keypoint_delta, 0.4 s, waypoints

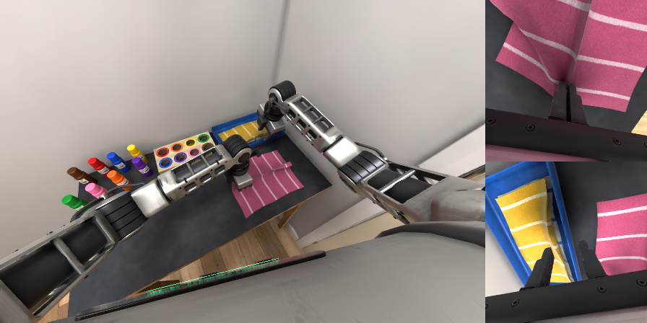R 86 469 469, -13 97 23, 43 26 -87, 40. L -15 534 267, 0 100 0, 44 0 -90, 2. Base. Head -12 55. Camera 1313, 0 82 57, 100 0 0

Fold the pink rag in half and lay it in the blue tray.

R475505471505505491505499490 L464500483503499496499500504 B500500500 E500500
